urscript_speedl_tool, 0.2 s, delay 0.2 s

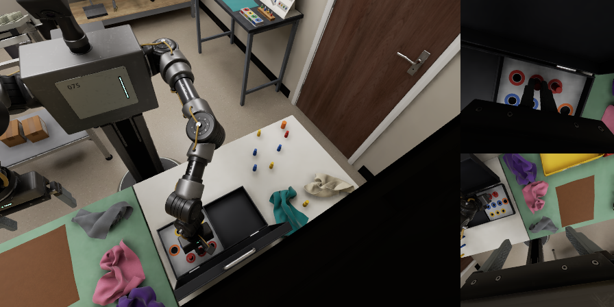R -393 532 176, 0 100 0, -89 0 -45, 110. L -66 936 180, 13 97 -22, -86 0 -51, 13. Base. Camera 1835, 4 84 55, 100 -5 0

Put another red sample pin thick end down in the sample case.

speedl(in_tool([0.000, 0.000, 0.000, 0.00, 0.00, 0.00]), a=5) # right
rq_move(0) # right
speedl(in_tool([-0.005, 0.000, 0.017, 0.00, 0.00, 0.00]), a=5) # left
rq_move(232) # left
set_base([0.000, 0.000, 0.00])
